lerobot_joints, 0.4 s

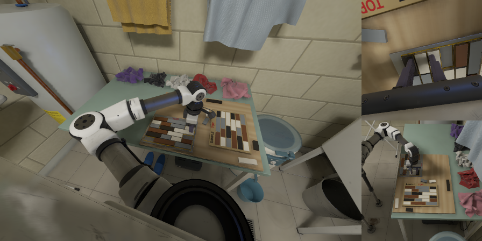R joints -75 92 86 124 86 92 36, 630 90 821, 0 0 -100, -100 -8 0, 32. Torso joints 533. Base. Camera 244 24 1322, 62 20 -76, 31 -95 0
{"j1.pos": -74.9, "j2.pos": 92.1, "j3.pos": 86.2, "j4.pos": 123.7, "j5.pos": 86.0, "j6.pos": 92.1, "j7.pos": 36.5, "grip.pos": 29, "t1.pos": 533.3, "forward.pos": 0.0, "left.pos": 0.0, "turn_left.pos": 0.0}

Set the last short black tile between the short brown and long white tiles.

{"j1.pos": -74.7, "j2.pos": 93.0, "j3.pos": 84.7, "j4.pos": 123.5, "j5.pos": 84.5, "j6.pos": 92.8, "j7.pos": 36.1, "grip.pos": 29, "t1.pos": 533.3, "forward.pos": -0.1, "left.pos": -0.1, "turn_left.pos": 0.0}
